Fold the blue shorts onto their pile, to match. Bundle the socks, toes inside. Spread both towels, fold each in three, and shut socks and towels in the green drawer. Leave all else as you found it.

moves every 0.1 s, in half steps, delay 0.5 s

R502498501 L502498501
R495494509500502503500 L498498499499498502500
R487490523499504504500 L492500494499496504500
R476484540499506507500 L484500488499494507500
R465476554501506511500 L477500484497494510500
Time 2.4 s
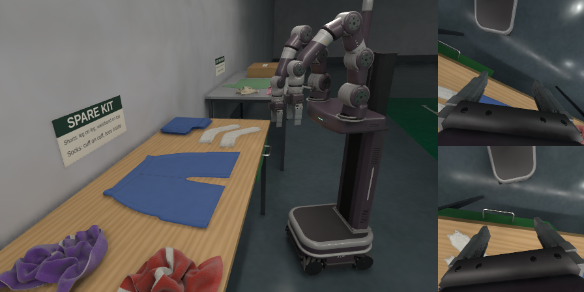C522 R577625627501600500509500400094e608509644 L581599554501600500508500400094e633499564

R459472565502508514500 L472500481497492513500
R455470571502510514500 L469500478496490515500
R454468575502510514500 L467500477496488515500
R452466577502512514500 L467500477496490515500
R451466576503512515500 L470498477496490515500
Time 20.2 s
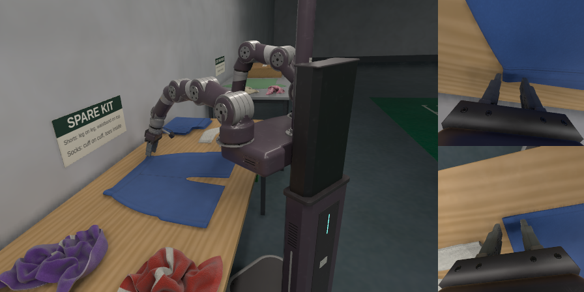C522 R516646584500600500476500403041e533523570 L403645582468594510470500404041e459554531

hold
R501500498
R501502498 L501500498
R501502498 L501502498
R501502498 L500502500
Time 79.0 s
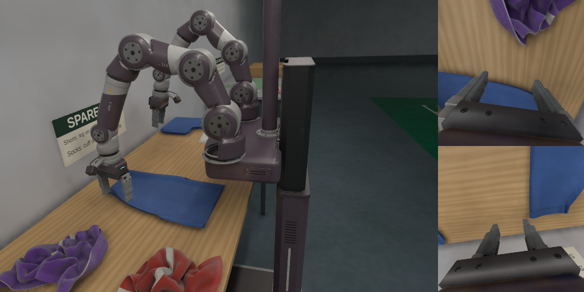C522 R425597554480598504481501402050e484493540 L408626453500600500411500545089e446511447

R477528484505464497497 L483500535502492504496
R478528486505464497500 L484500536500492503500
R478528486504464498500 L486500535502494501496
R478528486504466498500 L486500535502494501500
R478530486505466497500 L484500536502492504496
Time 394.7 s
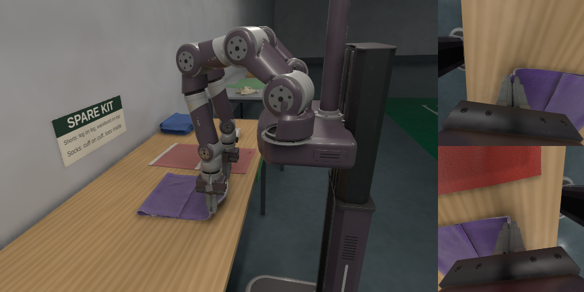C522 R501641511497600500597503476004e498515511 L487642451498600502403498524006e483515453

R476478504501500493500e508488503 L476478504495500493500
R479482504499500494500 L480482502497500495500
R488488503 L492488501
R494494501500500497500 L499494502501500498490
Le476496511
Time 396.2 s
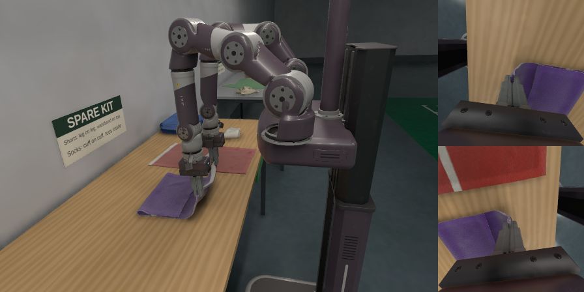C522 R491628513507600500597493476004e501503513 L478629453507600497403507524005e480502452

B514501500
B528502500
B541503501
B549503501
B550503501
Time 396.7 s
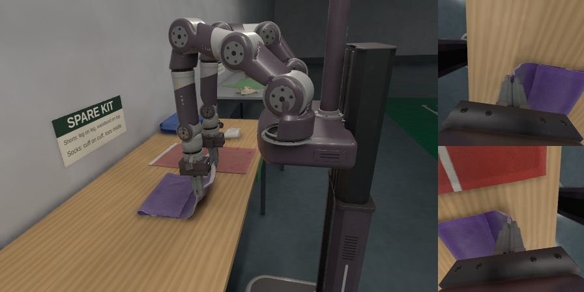C522 R490628513507600500597493476004e500503513 L477629453507600497403507524005e479502452

B546502500
B536502500
B522501500
B508501500
hold
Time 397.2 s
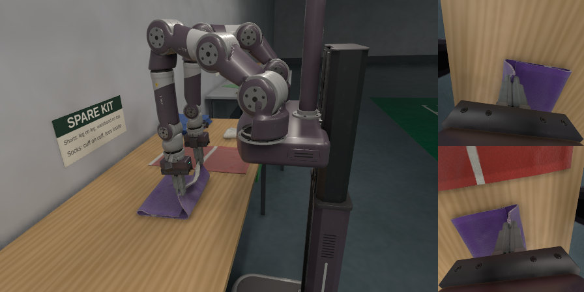C522 R468629517507600500597493476004e479503517 L455629457507600496403508524005e458502456

hold
hold
hold
hold
hold
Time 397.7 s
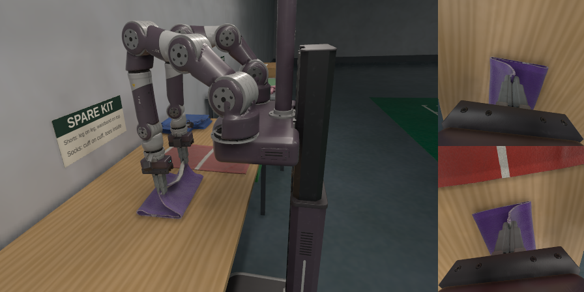C522 R459628519507600500597493476004e469503519 L446629459507600497403507524005e448502458

hold
hold
R496502502500500497500 L497502500498500496500
R488506503501500493500 L490506503498500493500
R482510504499500489500 L483510505495500491500
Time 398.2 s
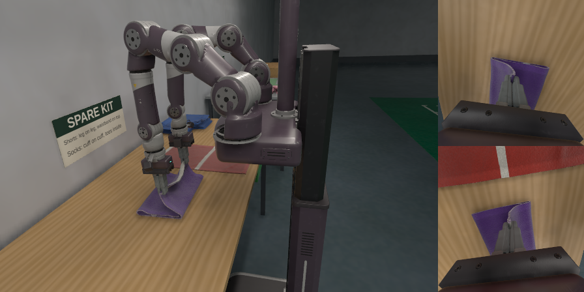C522 R458629519507600500597493476004e469503519 L445629459507600496403508524005e448502458

R478512506498500486500 L481512505494500488500
R477514507500500484500 L478512506494500485500
R477516507501500483500 L478514506494500485500
R477520507501500483500 L478518506492500484500
R478522506498500483500 L481522505492500484500
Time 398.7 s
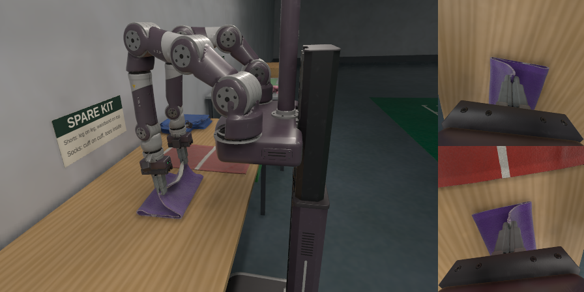C522 R456630520512599499596488476004e467506519 L444630460511599494404512523005e447504458

R479524504498500483500 L482524504492500484500
R480524502499500482500 L483524502492500484500
R483524502500500484500 L485524503494500485500
R488524503498500486500 L488524503494500485500
R492520504499500489500 L493520502494500488500
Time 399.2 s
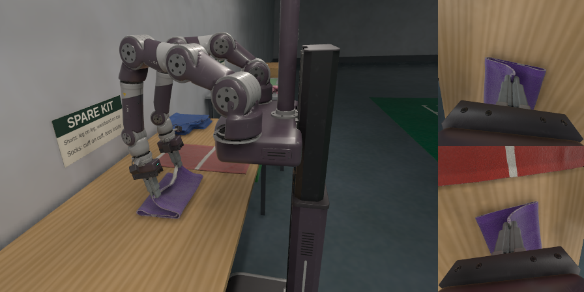C522 R449635522528596499593473476004e460516521 L437635461525596488406527522005e442514459

R496514502499502492500 L496514502496500492500
R498506499 L500506500
R501502498500500497500
hold
R503498500
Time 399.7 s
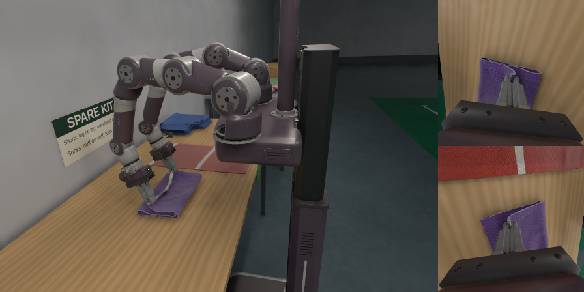C522 R445642522541591498588459477004e456530521 L433642462538591482411541520005e439527459

hold
hold
R499500502502500501500 L497500500
R496502502500500503500 L493502502
R494502501500500503500 L493502502502500501500
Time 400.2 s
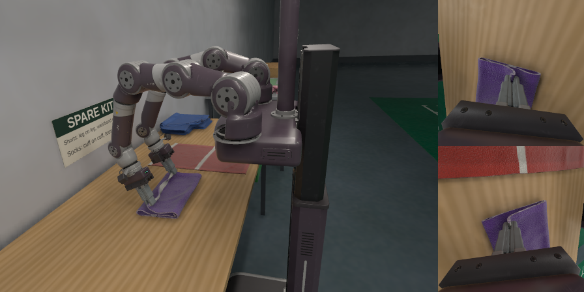C522 R444643522544590497587457477004e456533522 L433643462539590481412543520005e438529459

R493502502500500503500 L493502502
R493502502500500503500 L492502501502500504500
R494502501500500503500 L492502501
R497500500
hold
hold
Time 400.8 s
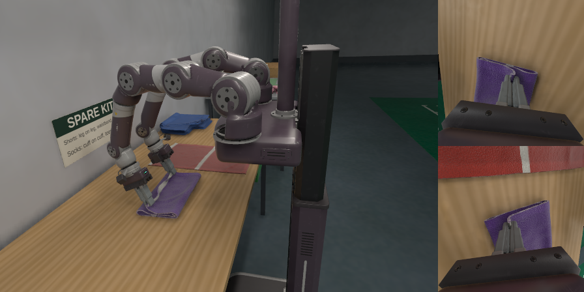C522 R443644523542591498588459476004e456533522 L431643463539590482411542520005e438530459

hold
R497498500500500503510 L497498500502500501510
R490496503499500504521 L490498503503500505521
R483496505499500507500 L485496503504500508500
R481494505500500510509 L481496505504500508509
R478492506500500510500 L478494506505500509500
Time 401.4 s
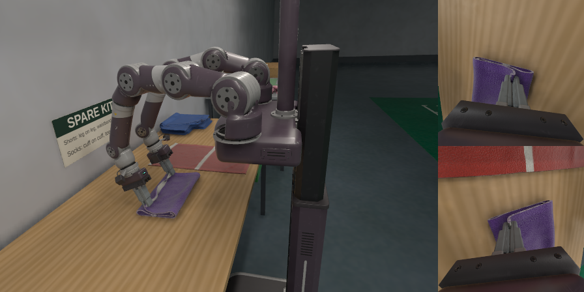C522 R442644523541591498589460476004e456533522 L430644463537591483411540520005e438530459

R477492507500500510503 L477492507505500509503
R477492507500500510500 L475492506504500508500
R478492506500500510503 L475492506504500508500
R476492504501500511500 L478490506504500508500
R478488506501500508503 L478488506504500508505
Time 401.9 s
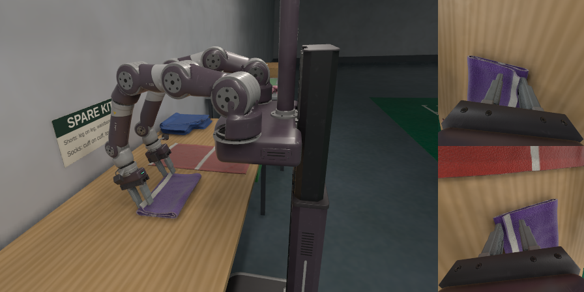C522 R437643524535594497591465476034e456532523 L426644464532594485409535522035e438529458

R482484504501500508500 L481484505504500511500
R485480503500500510500 L485480503504500511503
R488476503501500511500 L488478503504500508500
R486476505503502510505 L485476503504500508503
R489478504501500508500 L486478502504500508500
